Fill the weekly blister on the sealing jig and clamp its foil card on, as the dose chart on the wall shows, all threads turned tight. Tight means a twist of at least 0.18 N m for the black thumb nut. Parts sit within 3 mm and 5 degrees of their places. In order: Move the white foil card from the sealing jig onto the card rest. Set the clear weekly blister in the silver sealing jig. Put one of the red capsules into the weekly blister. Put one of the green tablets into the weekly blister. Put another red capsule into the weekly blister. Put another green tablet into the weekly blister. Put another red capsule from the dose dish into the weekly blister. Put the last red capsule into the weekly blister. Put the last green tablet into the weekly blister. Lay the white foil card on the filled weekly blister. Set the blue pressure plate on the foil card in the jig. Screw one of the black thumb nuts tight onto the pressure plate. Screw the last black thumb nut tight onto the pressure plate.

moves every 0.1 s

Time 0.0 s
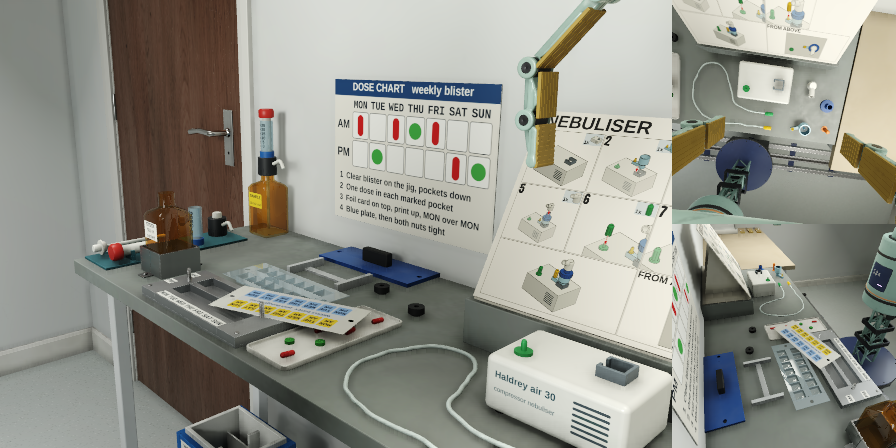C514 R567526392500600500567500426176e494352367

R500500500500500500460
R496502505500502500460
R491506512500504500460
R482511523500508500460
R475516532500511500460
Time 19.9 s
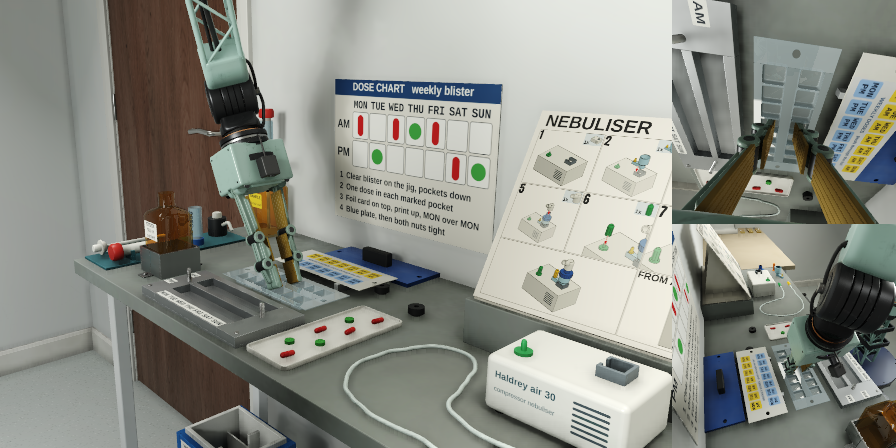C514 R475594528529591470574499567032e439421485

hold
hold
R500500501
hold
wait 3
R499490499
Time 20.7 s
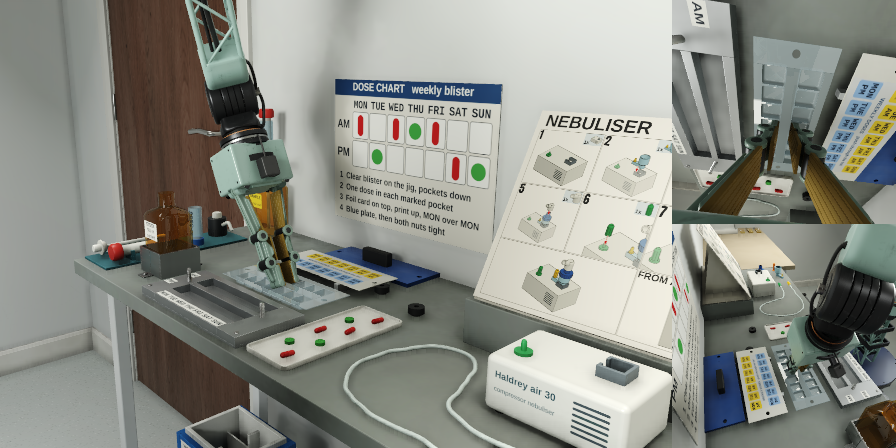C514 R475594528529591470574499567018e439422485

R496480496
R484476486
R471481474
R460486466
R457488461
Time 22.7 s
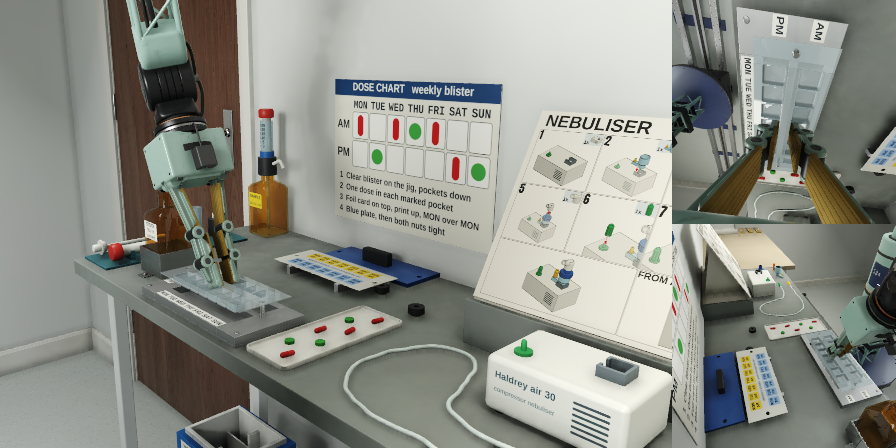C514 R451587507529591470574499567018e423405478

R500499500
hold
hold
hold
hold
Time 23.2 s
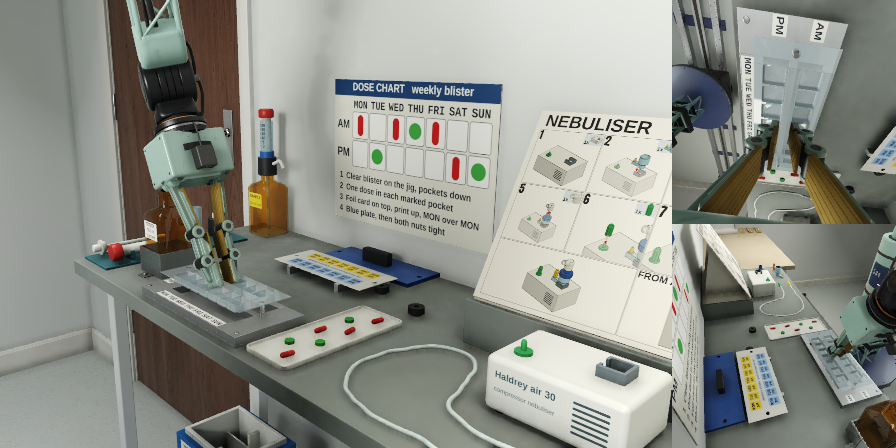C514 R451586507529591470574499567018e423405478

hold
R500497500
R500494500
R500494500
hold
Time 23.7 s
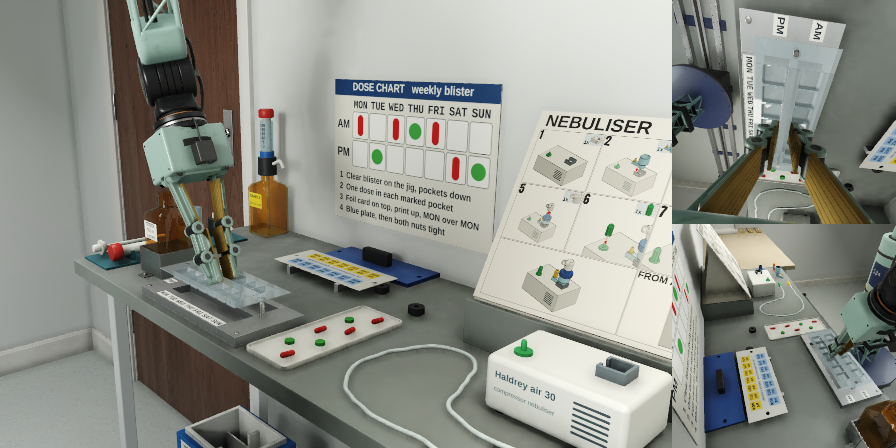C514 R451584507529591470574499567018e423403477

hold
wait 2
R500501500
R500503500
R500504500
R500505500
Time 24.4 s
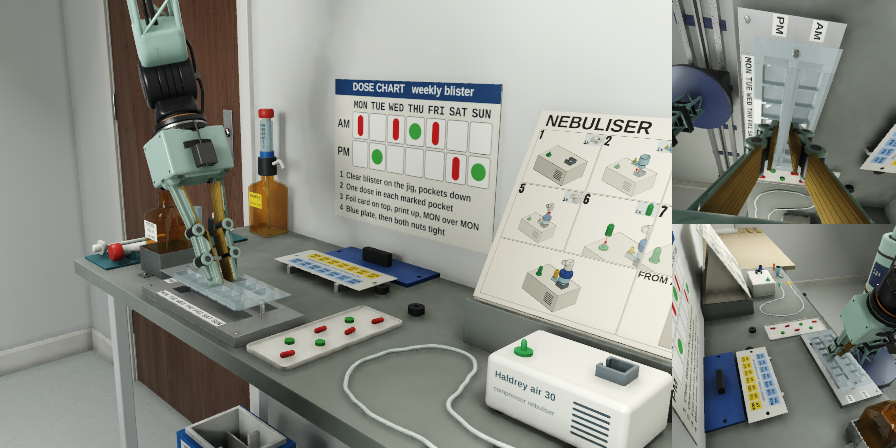C514 R451586507529591470574499567018e423404478

R500505500
R500506500
R500506500
R500506500
R500505500
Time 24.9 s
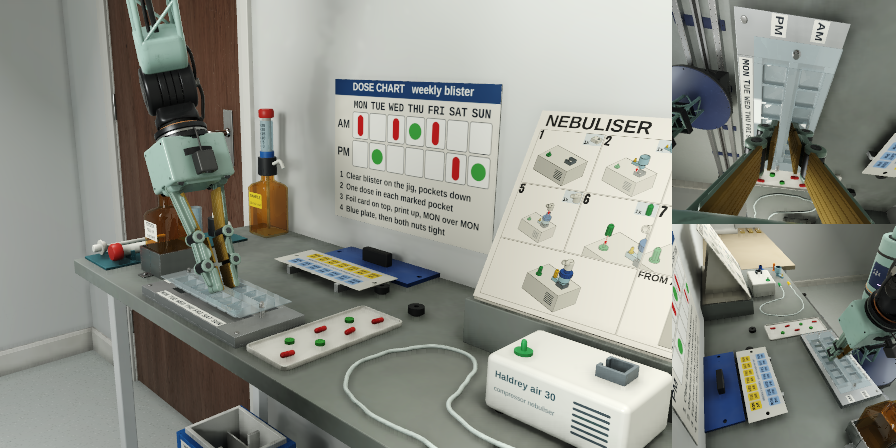C514 R452589507529591470574499567018e423406479

R500505500
R500505500
R500506500
R500505500
R500505500
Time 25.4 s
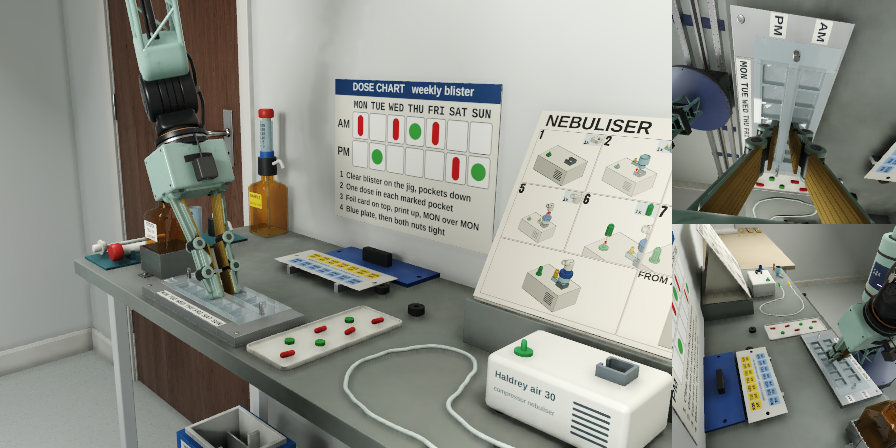C514 R452591507529591470574499567018e423409480

R500505500
R500504500
hold
R500500500
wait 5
R500500500500500500510
hold
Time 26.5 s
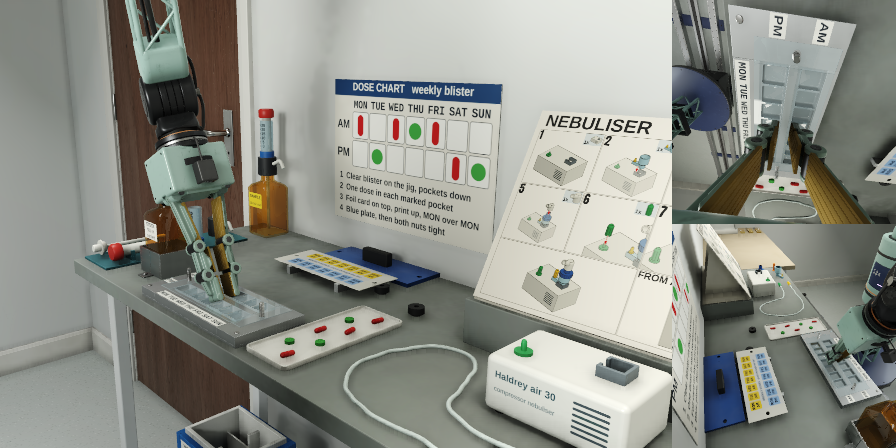C514 R452592507529591470574499567019e423410481

hold
hold
R500498500
R500489499502503500500
R503480498504507499500
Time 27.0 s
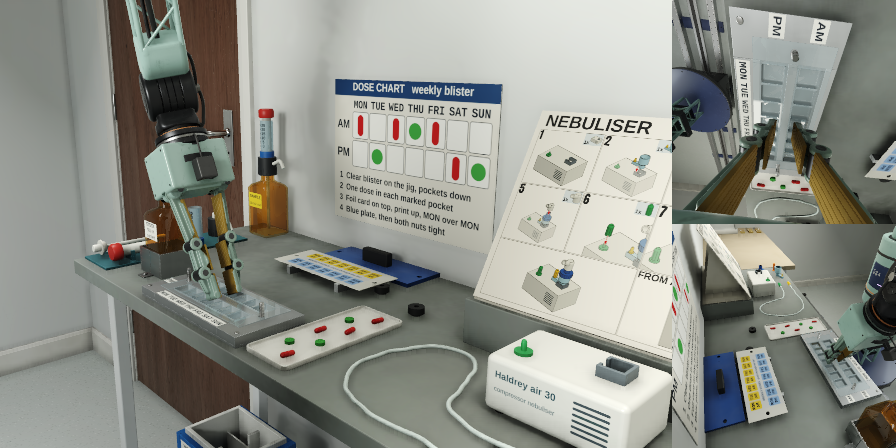C514 R452590507528591470576498565028e423408480

R510473493508516498500
R519475488512525498494
R530484481515532499500
R537494476515534499500
R540501474514536500500
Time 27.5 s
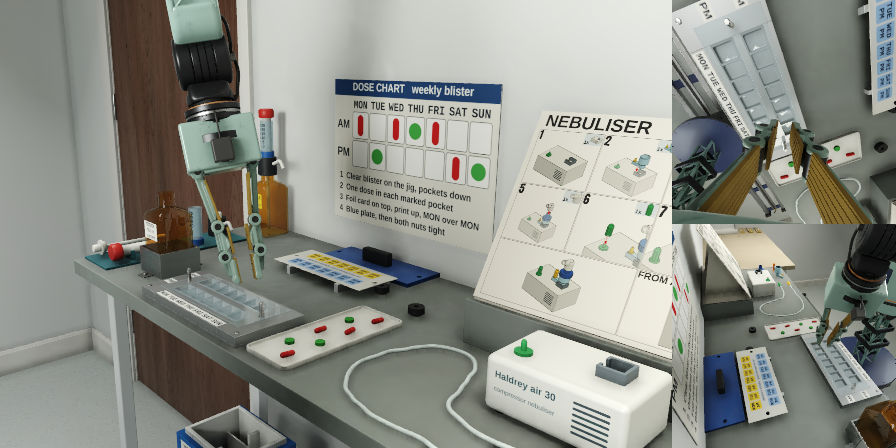C514 R465581498519596481597485519022e437393468

R540502473513536501500
R541503473513536502500
R541503473512536502500
R541503473510537503500
R539504475509536504500
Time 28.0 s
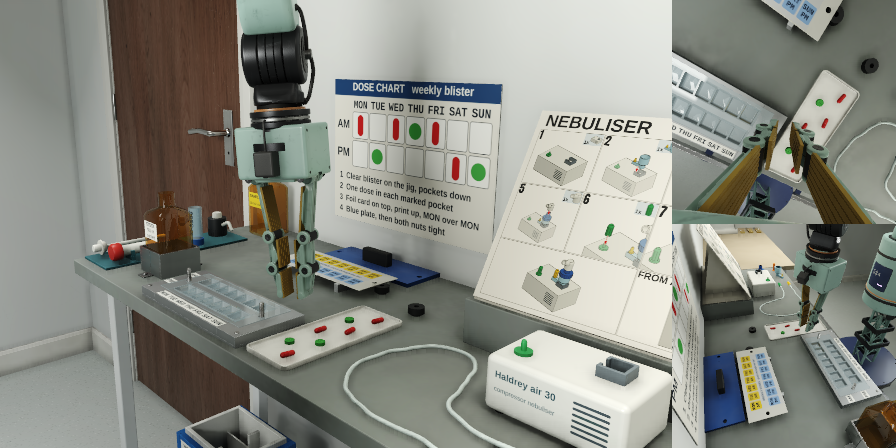C514 R486583485506600494587492452022e462388456

R533509479507532504500
R524514485506525504500
R512517493503516502500
R504515497501508501500
R499508500
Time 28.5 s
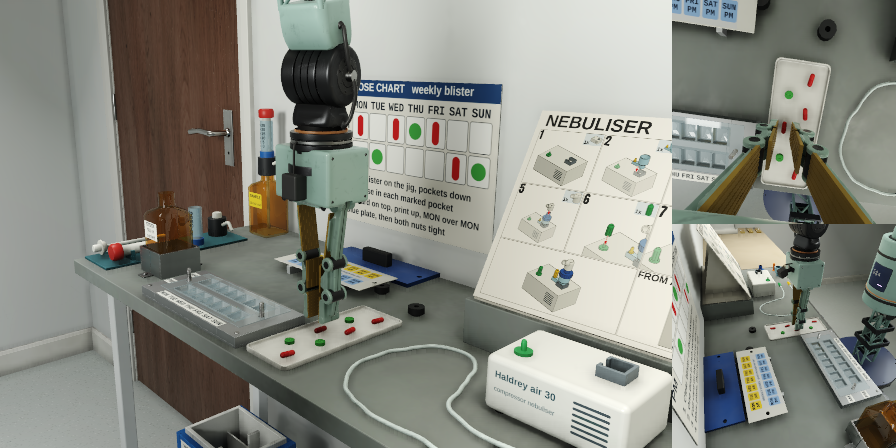C514 R494590480500600501567501426022e478391451

hold
hold
hold
R499506500
R499511499
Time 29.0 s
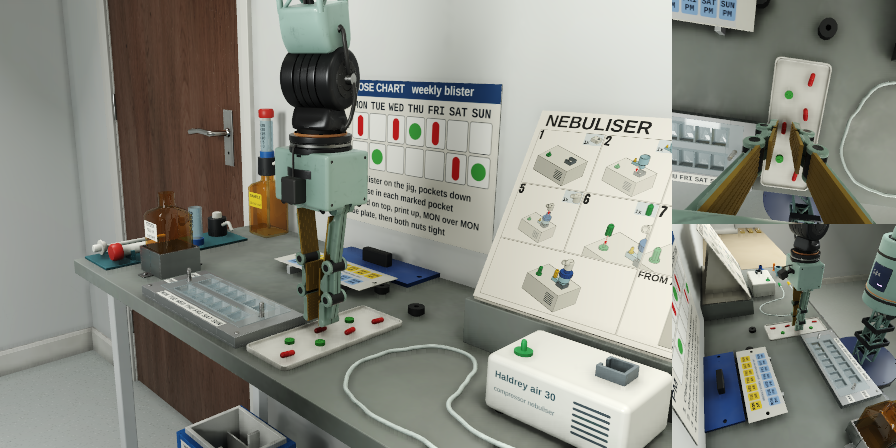C514 R494591479500600500567500426022e478392452

R499513500
R500510500
R500506500
hold
hold
R500500500500500500487
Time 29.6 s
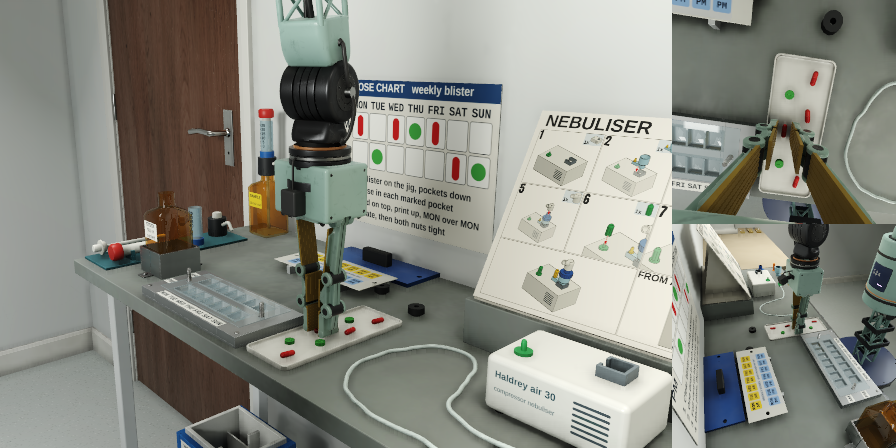C514 R494595479500600500568500426022e480396454

hold
hold
hold
hold
R500500500500500500497
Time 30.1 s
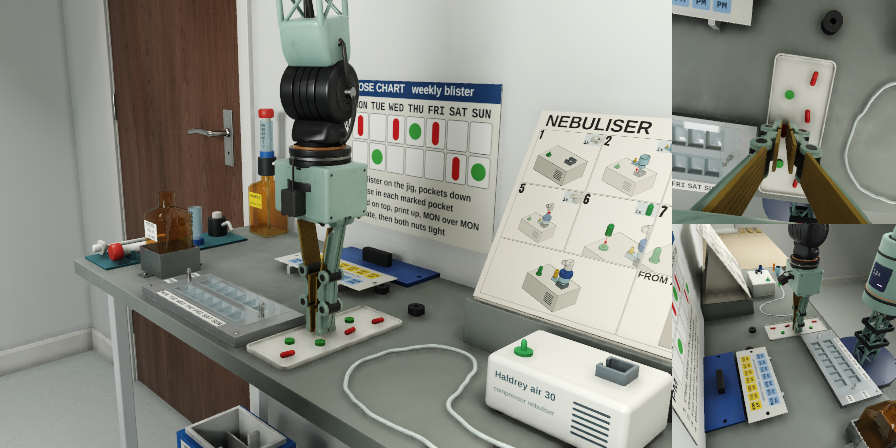C514 R494595479500600500568500426008e480396454

hold
hold
R498492501
R495484504
R484484514
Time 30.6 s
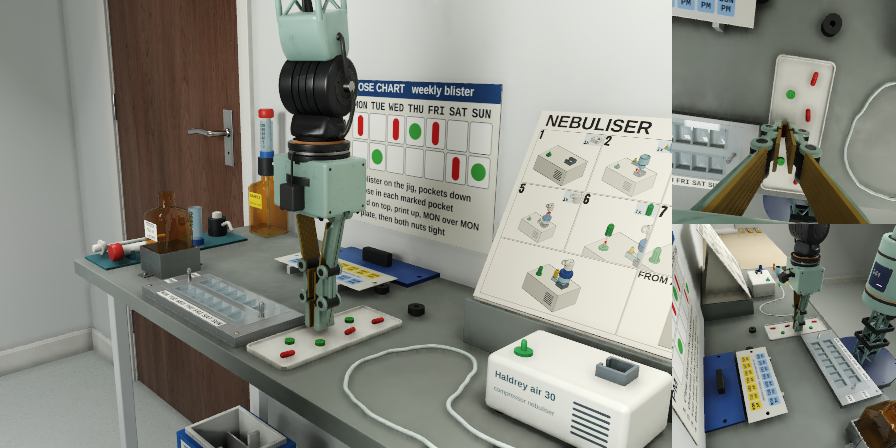C514 R493592480500600500567500426007e478393453

R472492526
R461497536
R455497541
R452498543
R451499544
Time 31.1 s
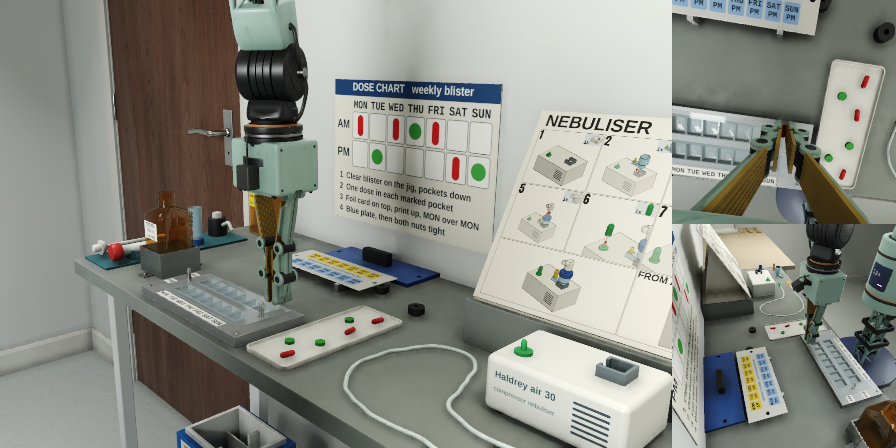C514 R474589498501600499568499426007e459393462

R452498543
R452498544
R453498543
R455498541
R464500533
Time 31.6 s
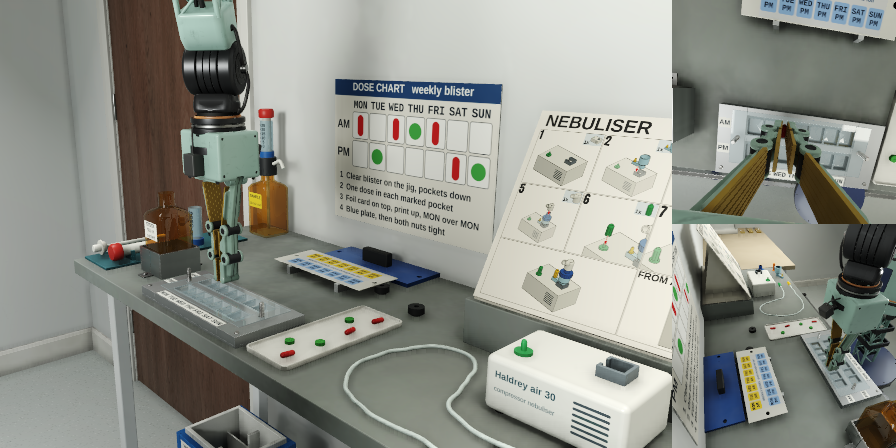C514 R450588519501600499567498426007e439397470

R473504524
R486508513
R495510505
hold
R501502500502501501507
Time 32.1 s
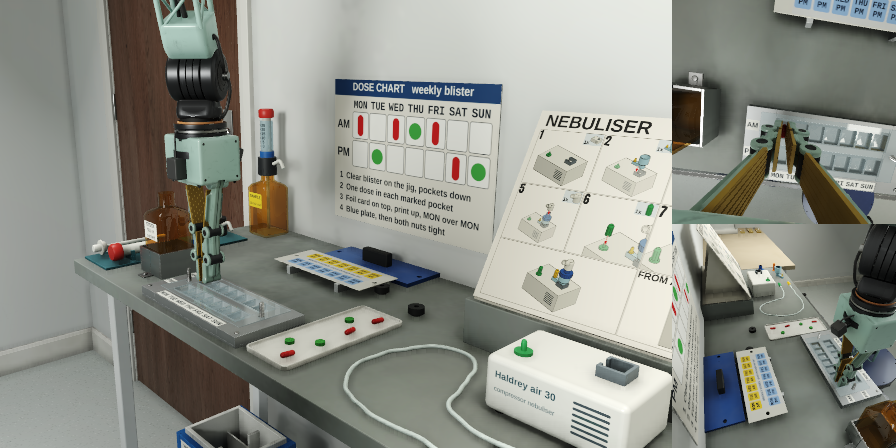C514 R442591526501600500568499426007e434401474

hold
hold
hold
hold
hold
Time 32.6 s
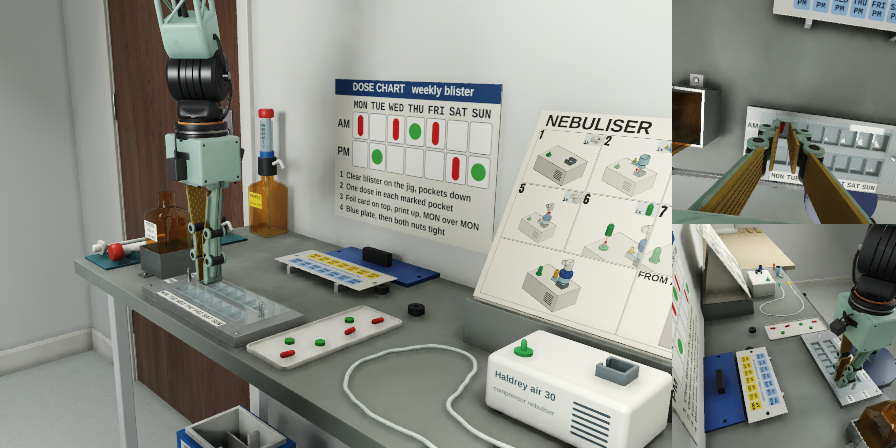C514 R442591526500600501567501426014e434400474

hold
hold
hold
hold
R500491499500496500500
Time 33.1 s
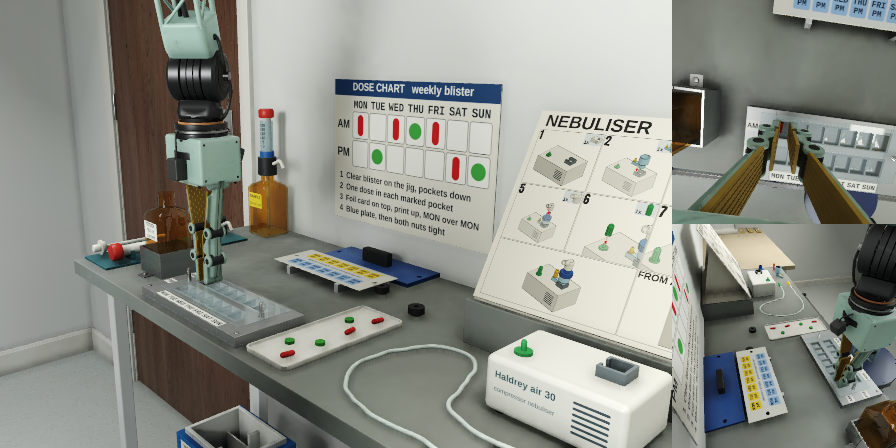C514 R442591526500600501567501426014e434400474

R502483496500491500515
R509479486500483500500
R519484474499477500500
R529491460499472500500
R534496452500471500500
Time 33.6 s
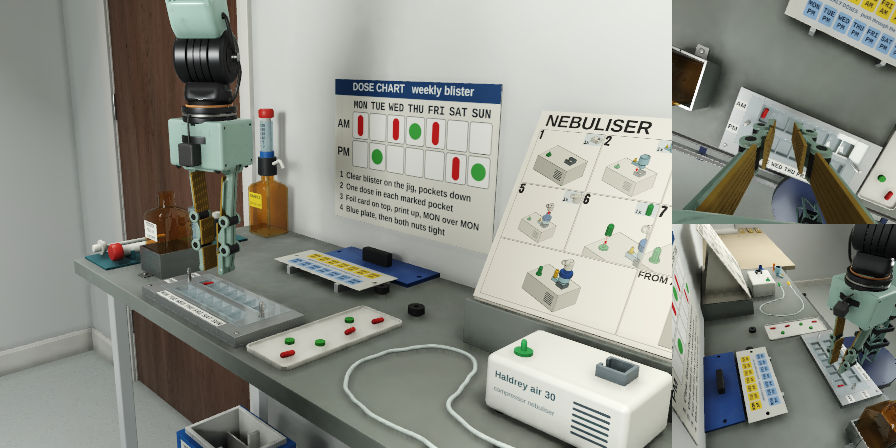C514 R449583516500600501587500451029e439392466

R537500447500470500500
R538501446499470499500
R538501446498470499500
R537501448498471499500
R537500448498471499500
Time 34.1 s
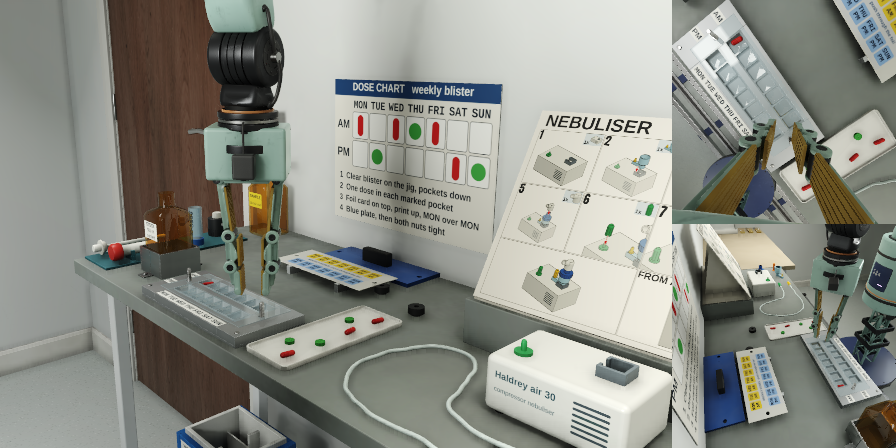C514 R469583489500600502600500503029e457385456

R535502449498471499500
R530507457498474499500
R522512468498479499500
R512516483498486499500
R504516493498492499500
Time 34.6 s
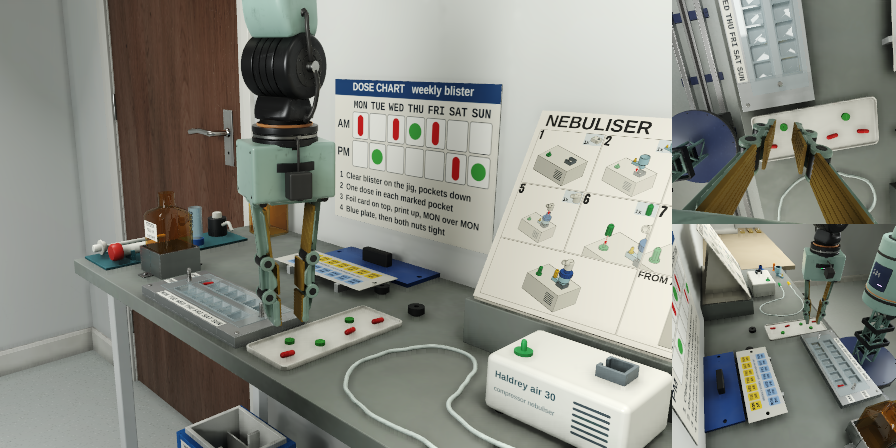C514 R483587469500600502590500543029e473387450

R501511500
R500504501499499500500
R500500500
hold
hold
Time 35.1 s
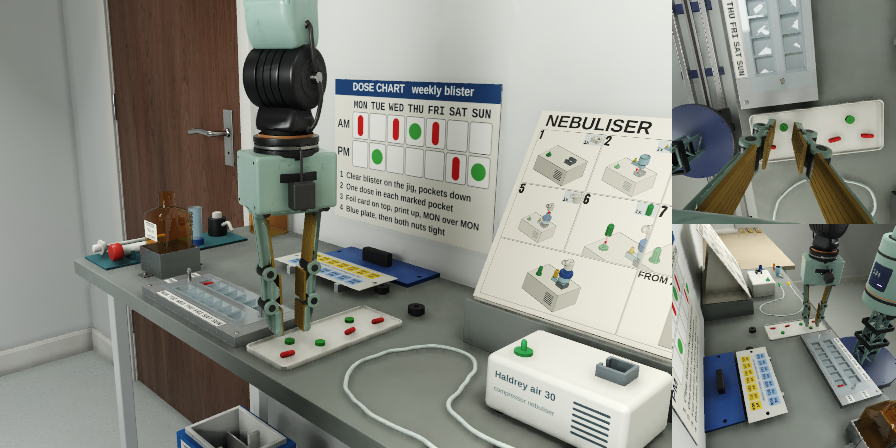C514 R483590469500600500589500546029e473389452

R500506500500500500497
R500511499
R500513499
R500510500
R500506500
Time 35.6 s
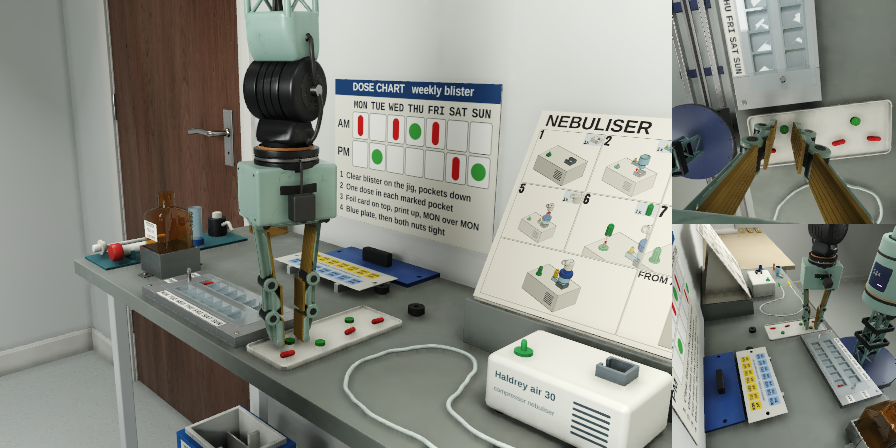C514 R483594469500600500589500546026e475393454

hold
hold
R500500500500500500487
hold
hold
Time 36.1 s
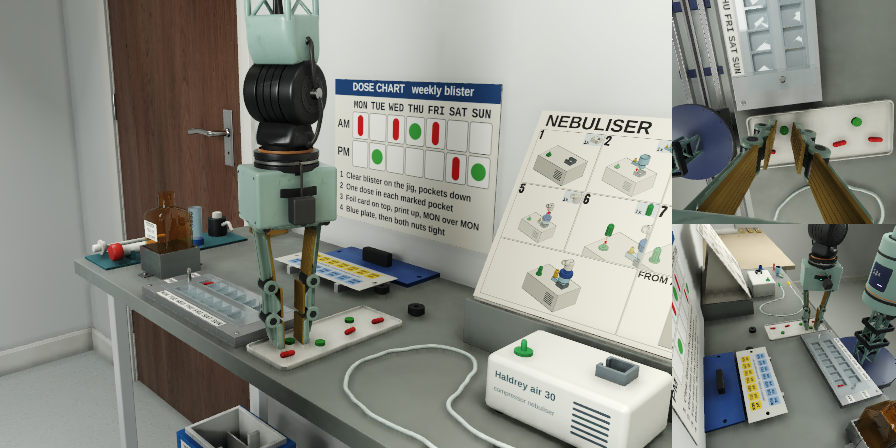C514 R483595469500600500589500546022e475393454

hold
hold
hold
R500491501501503500500
R498480502501507500500
R489472509500516500500
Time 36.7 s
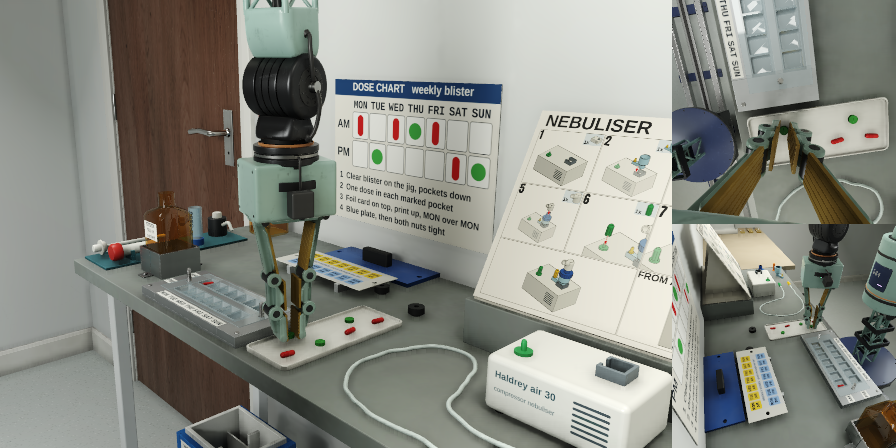C514 R483591470500600501591500542014e474390452

R479473520499524500500
R469482532499528500500
R462491538500530500500
R457497542500531501500
R455498543500532501500
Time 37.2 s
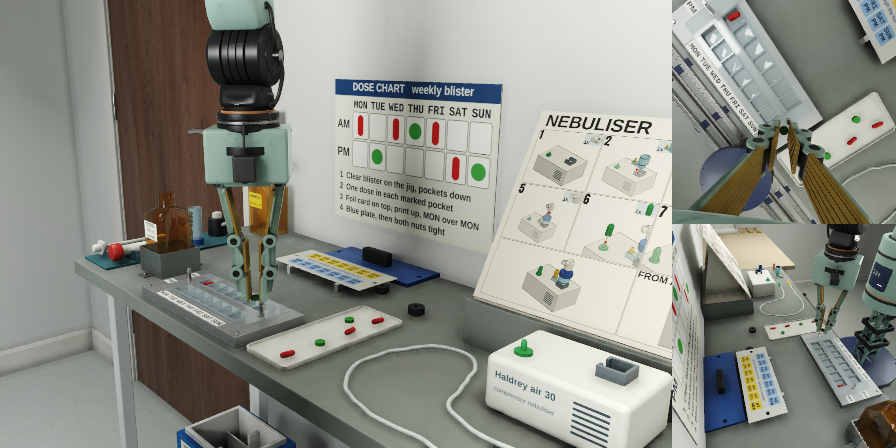C514 R467583485501600500600499494014e455384456

R455498545501532501500
R454499545501532501500
R456500543501531501500
R458501541502530501500
R466509533502526502500
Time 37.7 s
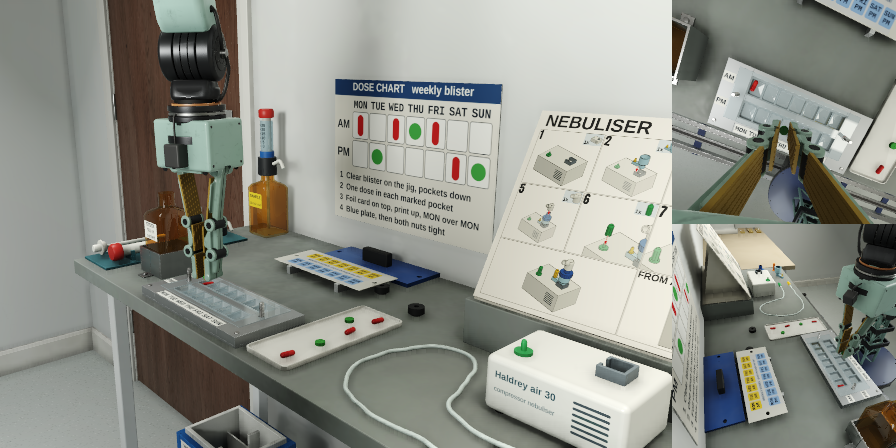C514 R444582507502600499581498441014e435388465

R478520520502520502500
R490524509502512502500
R497519504502506501500
R500510500
R500504500501500501505
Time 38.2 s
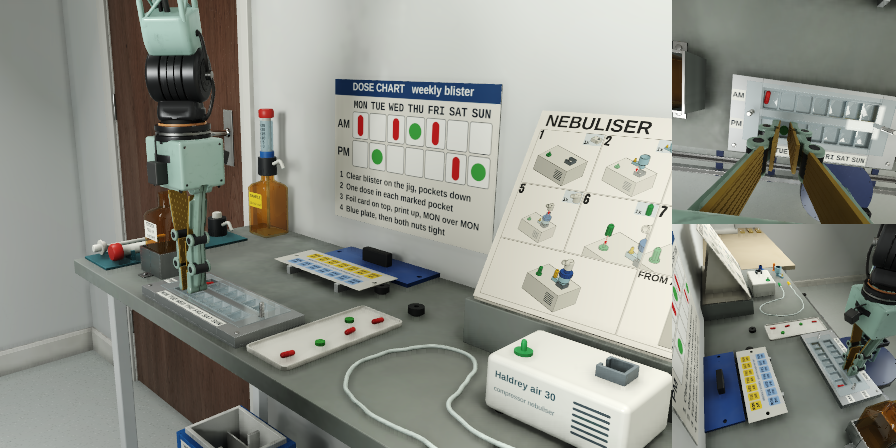C514 R438591513501600500567499426014e431396471

hold
hold
hold
R500500500500500500507
hold
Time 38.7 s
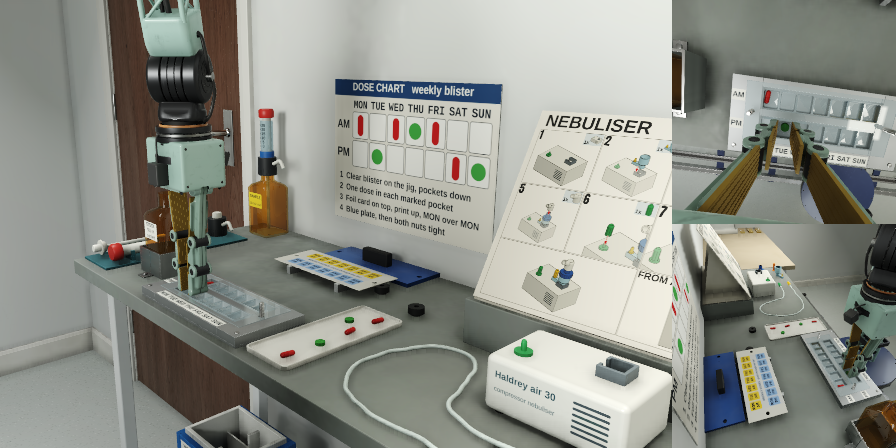C514 R438591513500600500567500426027e432396471

hold
hold
R502494499500499500500
R507488497500498500496
R519489490500497500500
R533496482
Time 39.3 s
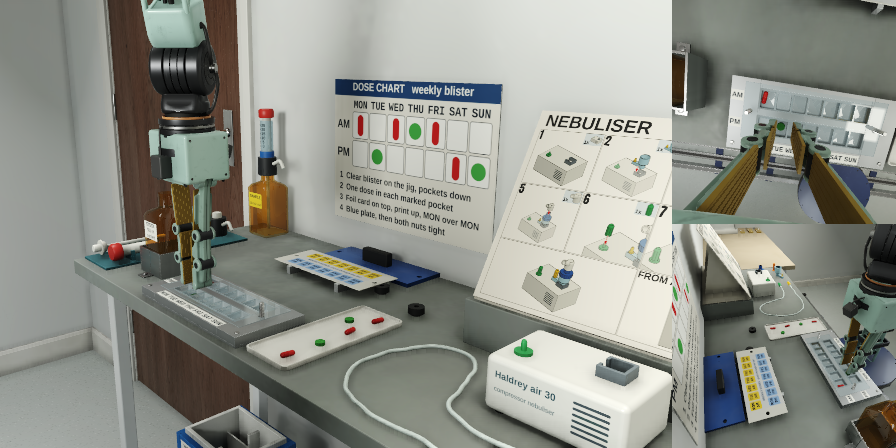C514 R440588512500600501569500427026e434393468

R547501475500497500500
R555501471500497500500
R559500470500497500500
R560501469499497500500
R559500469499496499500
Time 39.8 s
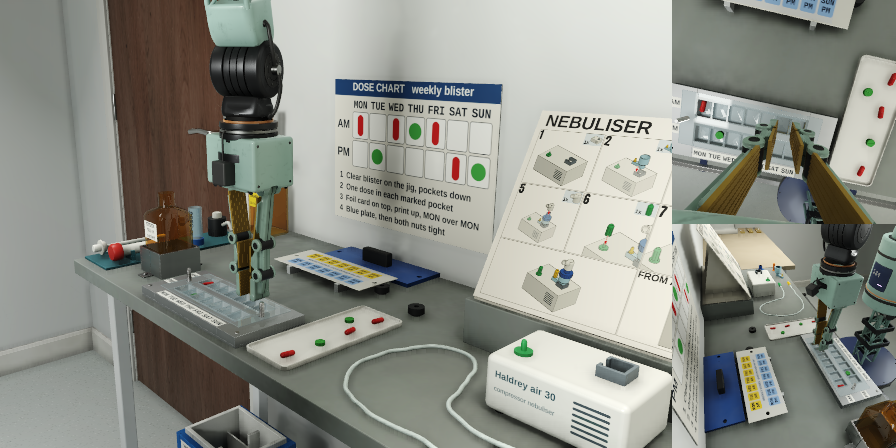C514 R469588497499600501573502432023e457391461

R559500469499496499500
R559500469499497498500
R557501469499497498500
R550501473499497498500
R541501479499497499500
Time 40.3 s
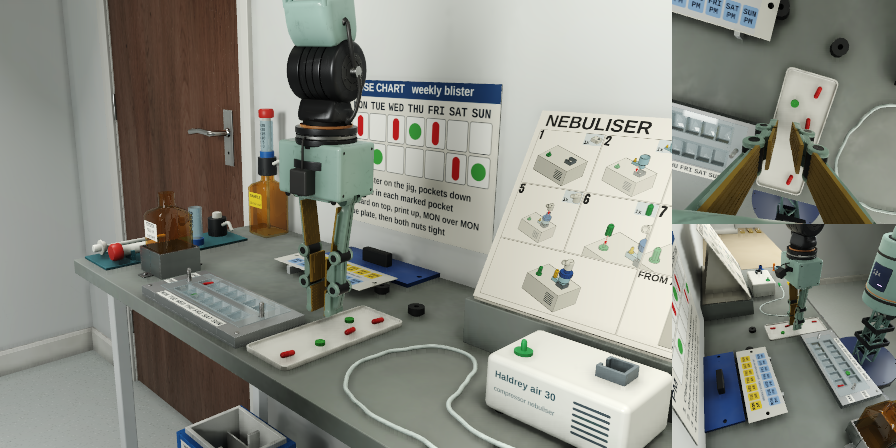C514 R498588482499600501577502436023e480391450

R526504487
R512507493499499498500
R503506498
hold
hold
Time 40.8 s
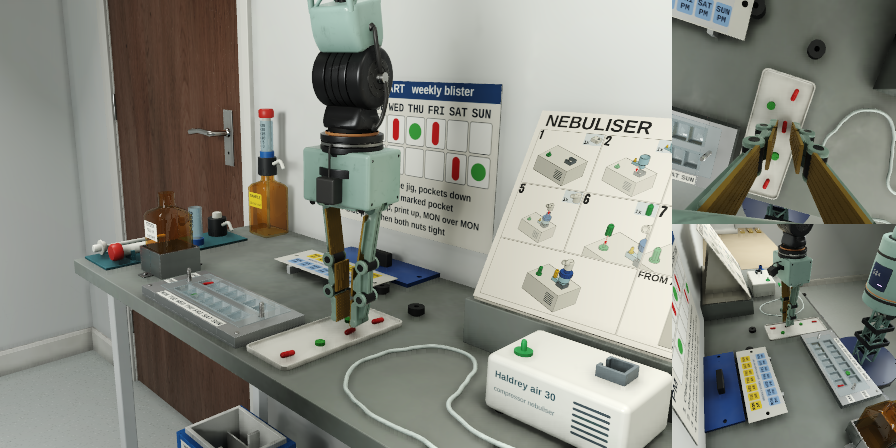C514 R505590478500600501578501438023e485393448

hold
R500506501500501500492
R501511501
R501514501500501500500
R500510500
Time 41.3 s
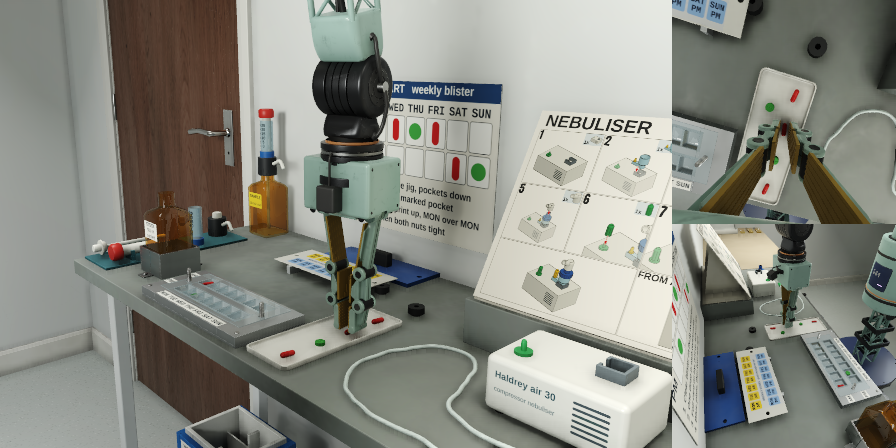C514 R505594478500600500578500437015e487396450

R500505500
hold
hold
R500500500500500500494
hold
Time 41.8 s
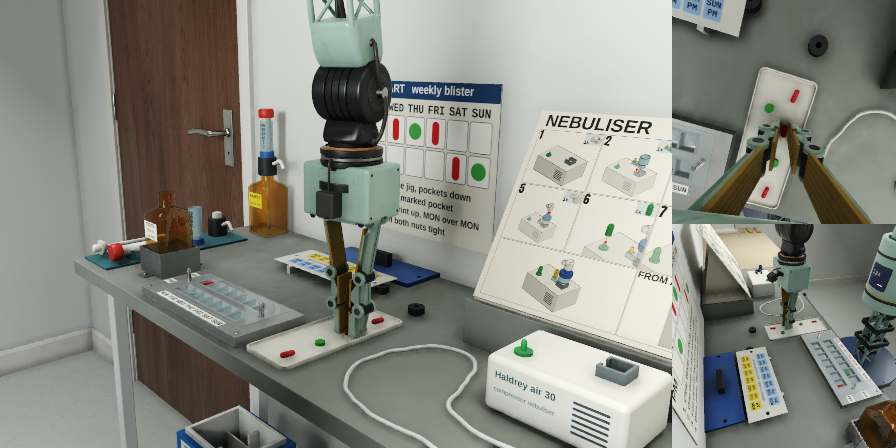C514 R505595478500600501577500437012e487397450

hold
hold
R500500500500500500497
hold
hold
